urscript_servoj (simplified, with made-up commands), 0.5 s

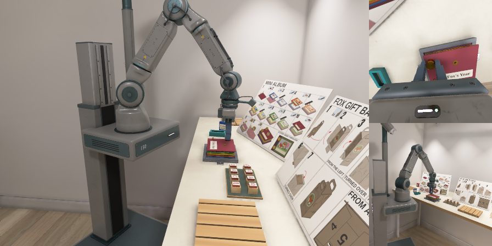R joints -37 26 -21 122 17 34 167, 452 137 62, -1 0 -100, 29 -96 0, 23. Torso joints 480. Base. Camera 792 -772 370, -50 83 -26, 86 52 0
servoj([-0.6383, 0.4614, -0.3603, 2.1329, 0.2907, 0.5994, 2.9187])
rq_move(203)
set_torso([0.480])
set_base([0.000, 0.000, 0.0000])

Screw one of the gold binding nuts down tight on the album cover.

servoj([-0.5989, 0.4566, -0.3155, 2.1340, 0.2523, 0.5917, 2.4533])
rq_move(177)
set_base([0.000, 0.000, 0.0006])
